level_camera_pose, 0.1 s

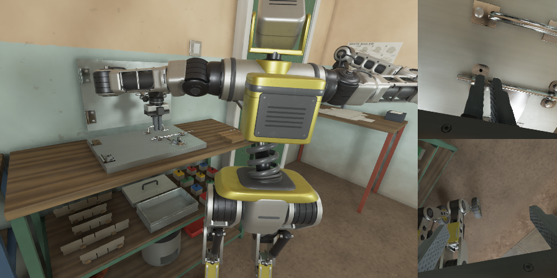R 546 160 904, 0 100 0, 100 0 2, 110. L -234 340 977, 1 100 0, 77 -1 64, 10. Base. Camera 415, 2 36 93, 100 -6 0
R636540476500600500600500502110 L442585494501600500577499564010 B500500500

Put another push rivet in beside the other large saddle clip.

L439587493500600500577500564000
